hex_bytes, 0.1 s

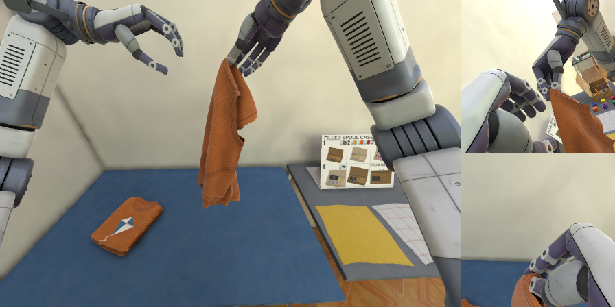R -2 38 421, -64 76 11, 18 0 98, 0, tips 15 40 124, 22 51 126, 6 50 126, -13 47 122, -28 49 109. L -133 28 404, 68 73 -2, -72 67 -21, 34, tips 15 -22 124, 21 -71 125, 4 -72 125, -12 -72 122, -28 -74 109. Base. Head 0 34. Camera 700, 0 57 82, 100 0 0

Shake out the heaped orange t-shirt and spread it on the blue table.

800800800800800800FFF80080080080080080080080080080080080080080080080F8527938118077D7A43800800800800800800800800800800800800800800800800800800800800
